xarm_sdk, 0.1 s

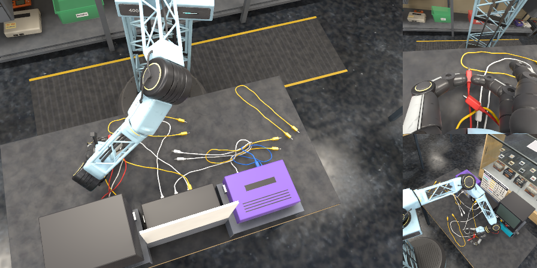R 535 -171 48, -78 6 -62, -4 99 16, 6, tips 0 -18 158, 30 94 176, 0 12 160, -30 95 176. Base. Camera 1095 138 1374, -41 5 -91, 0 100 6
arm.set_servo_cartesian([534.5, -170.6, 48.4, 166.0, -50.1, -166.6])
arm.set_gripper_position(34)
arm.move_thumb(0.0, -17.6, 157.9)
arm.move_index(30.3, 94.1, 175.6)
arm.move_middle(0.0, 11.8, 160.4)
arm.move_ring(-30.3, 94.6, 175.8)
base.move(0.0, 0.0, 0.0)

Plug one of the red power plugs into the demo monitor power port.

arm.set_servo_cartesian([540.3, -209.8, 49.8, 166.0, -50.2, -176.1])
arm.set_gripper_position(0)
arm.move_thumb(0.0, -6.3, 151.6)
arm.move_index(30.3, 94.2, 175.5)
arm.move_middle(0.0, -6.7, 149.2)
arm.move_ring(-30.3, 94.7, 175.7)
base.move(0.2, 0.0, 0.0)
